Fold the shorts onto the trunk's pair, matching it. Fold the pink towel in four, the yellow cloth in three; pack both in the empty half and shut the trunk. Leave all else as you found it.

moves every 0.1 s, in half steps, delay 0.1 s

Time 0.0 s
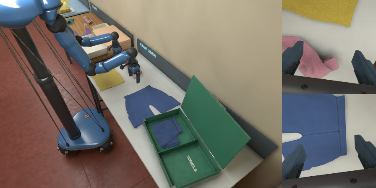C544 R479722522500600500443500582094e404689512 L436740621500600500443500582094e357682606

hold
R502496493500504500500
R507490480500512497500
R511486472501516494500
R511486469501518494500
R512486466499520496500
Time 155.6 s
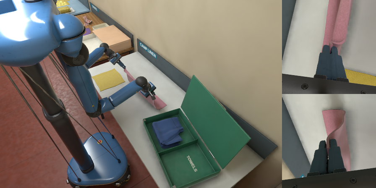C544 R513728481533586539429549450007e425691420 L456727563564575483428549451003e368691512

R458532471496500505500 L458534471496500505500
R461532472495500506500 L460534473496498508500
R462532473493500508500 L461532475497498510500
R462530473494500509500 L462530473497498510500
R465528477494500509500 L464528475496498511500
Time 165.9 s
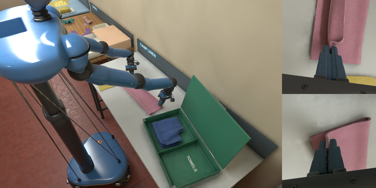C544 R528767492466594492422467446007e488674459 L470767574505582442422467446003e419674561

hold
Le491518492
R500498500e491522492 Le482538483
Re484536489 Le479550478
R499498498e483546488 Le477554480
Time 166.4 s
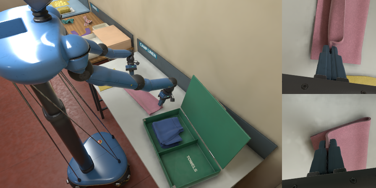C544 R528767492466594492422467446007e487676459 L470767574505582443422467446003e417678560

Re483552488 L499498498e481556482
Re484554489 Le482556483
Re487554490 Le485556486
Re488554491 Le487554490
R500500500501500502500e491552492 Le490552490
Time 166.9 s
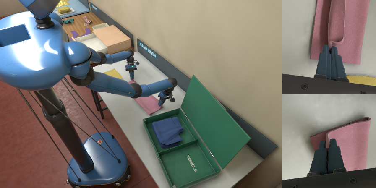C544 R528767492466594492422467446007e483690456 L470767574505582443422467446003e412693554

R500498500e494548495 Le492550493
Re495546496 Le494546495
Re496542498 Le495542496
R500500500e497536500 Le496536498
Re499530498 Le499530498
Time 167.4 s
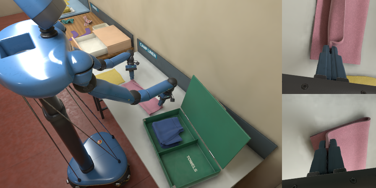C544 R528767492466594493422467446007e481704454 L470766574505582443422467446003e410707552

Re500524500 Le499524498
R499502498
Re500510500 L498502501e500508500
L498500501
hold
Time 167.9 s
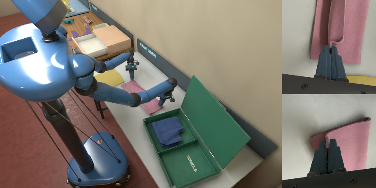C544 R528767492465594493422467446007e480709454 L470767574505582443422467446003e409713552

hold
R500500500
hold
R501502502 L500504500
R505512504497500502500 L505512504496500505500
R508518507495500506500 L508520507496500508500
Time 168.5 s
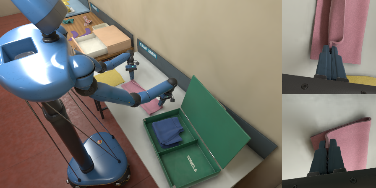C544 R528768492465593492423466447007e482708455 L470768574504581441423465447003e411712553

R508518507494500509500 L508520507495500506500
R506514505 L505516504496500505500
R504506502498500501500
hold
R499498498 L497500500
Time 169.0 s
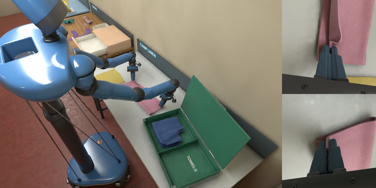C544 R530771494460591489424461448007e487702458 L472771575501580439424461448003e415707556

hold
hold
hold
R501500502502500496540 L501498502503500498540
R501498502505500494540 L503496500505500494540
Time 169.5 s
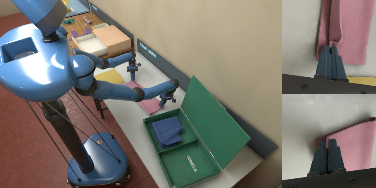C544 R530771494461591490424462448007e486702458 L471771575501580440424462448003e414707556

R501496502505500494540 L503496500506500491540
R504496502506500491540 L504498502506500491540
R505500504507500490540 L507500502510502493540
R506500505507500490532 L507500502514502495527
R510500507509500488500 L510498503516502495500
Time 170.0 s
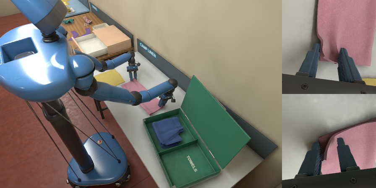C544 R531771495469595495421471446039e482707456 L473771576507584446421471446044e412711553

R512500509509500488500 L512498503516502495500
R513502510510500487500 L514500505518502494500
R516500511509500486500 L514500505518504494500
R516500511508500487500 L514500505518502494500
R514500512507500490500 L516500508518502494500
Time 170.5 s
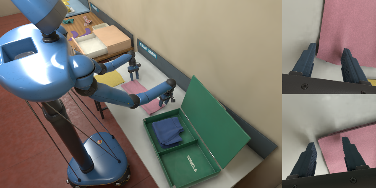C544 R535771497481598503419486444050e479712453 L476771577510591460419485444050e410715548

R513500510507500490500 L516500508516502498500
R514500509507500490500 L515500506516500498500
R513500510505500494500 L515498506515500496500
R513498510505500494500 L514500505513500498500
R512498509505500494500 L513500508512500499500
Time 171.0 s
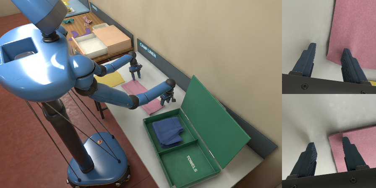C544 R539771500489599509418496443050e477713453 L481771579513596475418496443050e410717545

R509500506504500495500 L512500506509500498500
R505500504
hold
L500498500
hold
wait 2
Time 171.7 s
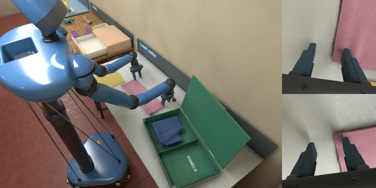C544 R540771502492599511418500443050e477713453 L483771580514597480418500443050e411717544

R500494500 L500496500
R500484500e499486498 L500484500e499486498
R500468500e499470498 L500468500e499470498
R499456498e499462498 L499456498e499462498
R499452498e499462498 L497452500e499462498
R499458498e499462498 L499458498e500462500
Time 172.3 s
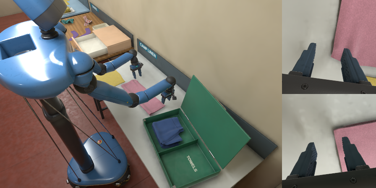C544 R541764502492599511418500443050e477708453 L483764580514597480418500443050e411712544

R500460500e499462498 L500460500e500462500
R500462500e499462498 L500462500e500462500
R500464500e499462498 L500464500e500462500
R500462500e497462500 L500462500e500462500
R500462500e497462500 L500460500e500462500
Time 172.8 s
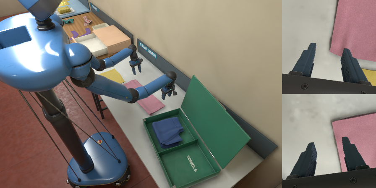C544 R541753502492599511418500443050e477697452 L483753580514597479418500443050e411701544

R500464500e497462500 L500464500e499462498
R499476498e497464500 L500476500e499462498
R500490500e497480500 Le499478498
R500498500
hold
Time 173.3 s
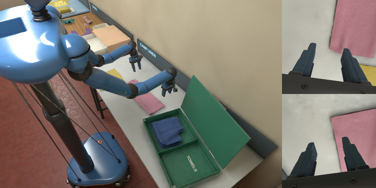C544 R540746501492599511418500443050e477688452 L483746580514597480418500443050e411692544

L500496500
hold
R497498500502502499490 L499498498502502499490
R497498500502508499500 L498500497503508500500
R496500501500514500500 L498500497504516499500
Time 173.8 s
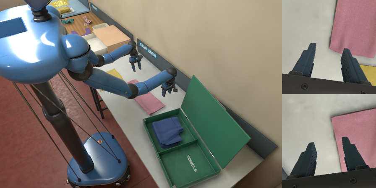C544 R540746502492599512417500444050e477688452 L483746580514597480417500444050e411692544

R496500501500518500500 L499500496504518499500
R496500501500520500500 L499500496504518499500
R496500501500520500500 L498500497506520498500
R496500501500520500500 L498500497506522498500
R496500501500522500500 L498500494507522500500
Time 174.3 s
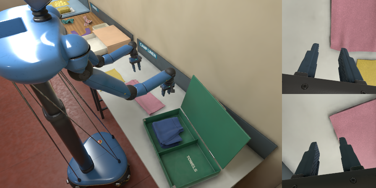C544 R539746502494599513409500458040e475690451 L482746579512598482409503458040e411693543

R494500502500524500500 L498502494507522500500
R494502502500526500500 L498504494507524500500
R496504501500528500500 L499504496506526498500
R494504499500528500500 L499504496506528498500
R494504502500528500500 L499504496509530498500
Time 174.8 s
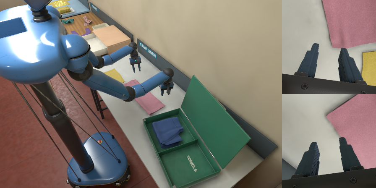C544 R538747502498599514402500481040e472692451 L482747578509599486402506480040e411693541

R494506502500530500500 L498504494509530498500
R493506500500534500500 L498506494509532498500
R494508499500534500500 L498506497509534498500
R496508501500534500500 L498508497509534498500
R496510501500536500500 L499510496512534499500
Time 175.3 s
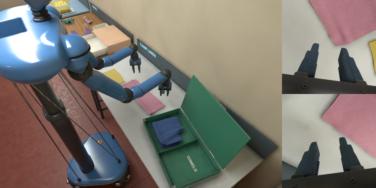C544 R537749502502599514401500511040e469695450 L482748577507599492401508511040e410695538

R496510501500536500500 L500512497512536499500
R497510500500536500500 L500512497509536498500
R497512500500536500500 L499512498509534498500
R497514500502536499500 L499512498510534497500
R497514500502534499500 L499512498510534497500
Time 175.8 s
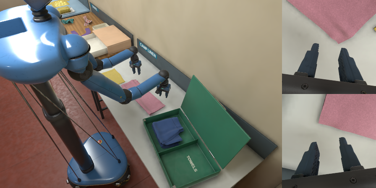C544 R536752503506599512411500545040e467696449 L482752576507600499411507544040e409697536

R497514500500532500500 L502514499509534498500
R498514501500532500500 L502516499509532498500
R500514500500532500500 L500516500509530498500
R500514500500530500500 L500514500509530498500
R499514498500528500500 L500512500509528498500
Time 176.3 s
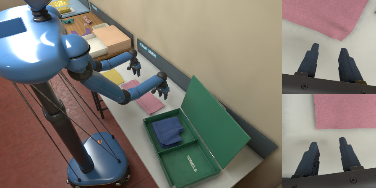C544 R535756503510599510429500571040e465697449 L482756576510599505429503571040e407698533

R499514498500526500500 L500514500507524500500
R500518500500516500500 L500518500504516499500
R500522500 L500522500
R500528500 L498528501
R500532500 L500532500
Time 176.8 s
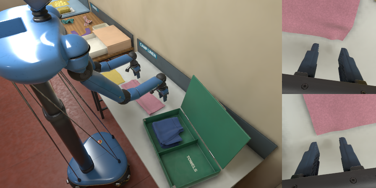C544 R535761502512599508443500582040e465697450 L482761576512599508443500583040e405699532

R500534500 L500534500
R500534500 L500536500
R500534500 L500536500
R499530498 L500530500
R499518498 L500516500
